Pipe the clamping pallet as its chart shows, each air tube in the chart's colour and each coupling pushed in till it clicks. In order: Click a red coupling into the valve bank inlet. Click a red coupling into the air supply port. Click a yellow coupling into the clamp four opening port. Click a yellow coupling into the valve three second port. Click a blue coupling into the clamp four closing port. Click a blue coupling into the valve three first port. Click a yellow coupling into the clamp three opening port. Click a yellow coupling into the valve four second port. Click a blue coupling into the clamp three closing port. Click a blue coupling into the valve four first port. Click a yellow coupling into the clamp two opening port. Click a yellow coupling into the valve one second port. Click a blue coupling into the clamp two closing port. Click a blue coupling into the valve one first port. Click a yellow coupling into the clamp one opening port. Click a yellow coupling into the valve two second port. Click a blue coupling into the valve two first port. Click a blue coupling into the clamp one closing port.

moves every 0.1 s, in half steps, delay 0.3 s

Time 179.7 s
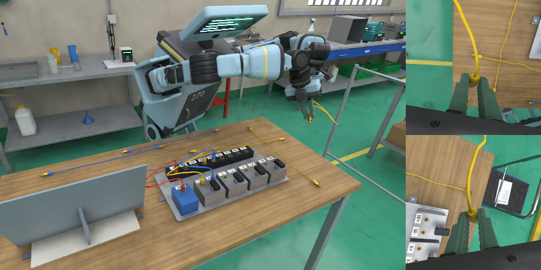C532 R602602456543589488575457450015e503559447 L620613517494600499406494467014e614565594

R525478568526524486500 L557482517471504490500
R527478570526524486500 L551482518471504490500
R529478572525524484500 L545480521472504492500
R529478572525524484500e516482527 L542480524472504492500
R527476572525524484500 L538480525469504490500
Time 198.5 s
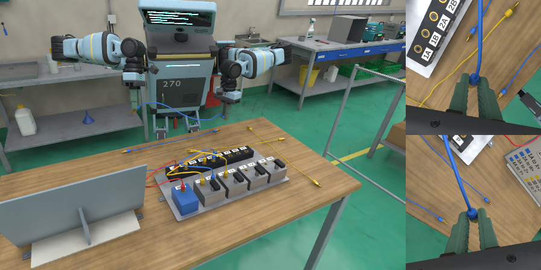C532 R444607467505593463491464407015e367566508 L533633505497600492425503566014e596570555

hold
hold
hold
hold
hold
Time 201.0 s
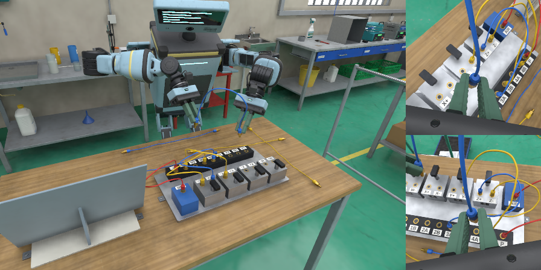C532 R498612450546571446431490428015e398576496 L538617443467579448416501554014e578582545

R500608502502508489500e499568496 L501598496488498509500
R500584500500506490500e500556500 L500574498489498506500
R500556500498504492500 L498550498493500506500
R498532500 L498530500
R500512500 L500512500
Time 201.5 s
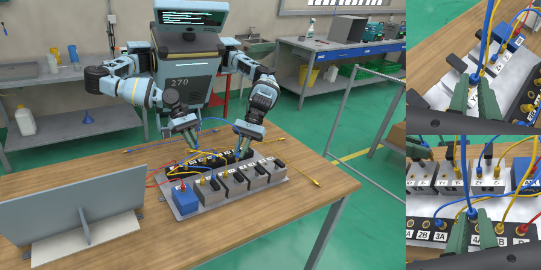C532 R498641450549566443425498434015e397592494 L537639434461567437415500553014e577599544

hold
hold
hold
hold
R500500498 L498498500
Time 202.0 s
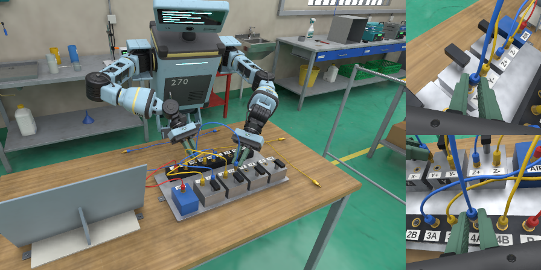C532 R498649450550564442424500435015e397598494 L537646434459564435415500553014e576604544

hold
hold
hold
hold
hold
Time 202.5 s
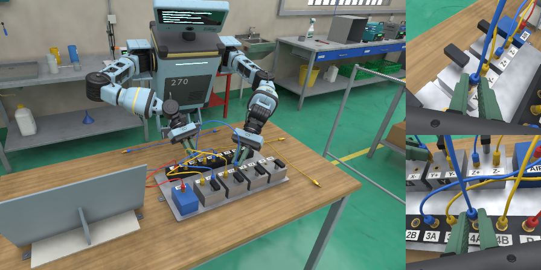C532 R498649449550564442424500435015e397598494 L537646434459565435415500553014e576603544

hold
R498508500 L500510498
R498518500 L500520498498498500500
R498520500 L500522498
R500514502 L502516498
R500512502 L500514500
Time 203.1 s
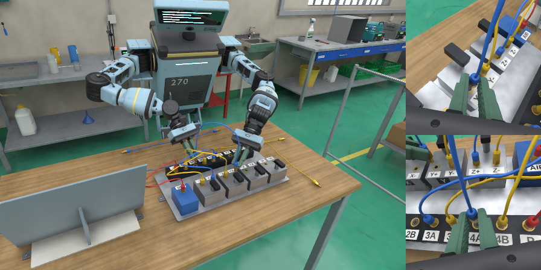C532 R498650450550564442424500435015e397598495 L537647434459564435415500553014e576604544

R500516500 L498516500
R500522500 L500520500
R500526500502500500500 L500528498502502498500
R500532500504500501500e508506498 L500534498504500497500
R500534500507500505500 L500536498505500497500
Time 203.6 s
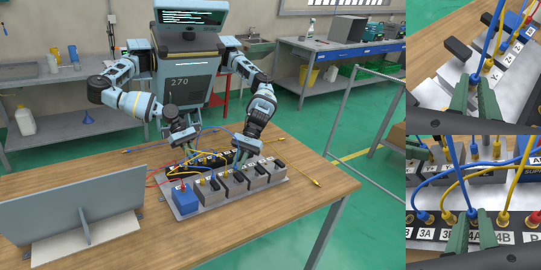C532 R498654450550564441424500435015e397601495 L537651434460564434415500552014e576606544

R500534500 L500536498
R500530500 L500532498
R498510500504500501500 L500514500504500499500
R498500500502500500500 L500502500502500500500
R500496500 L500500500
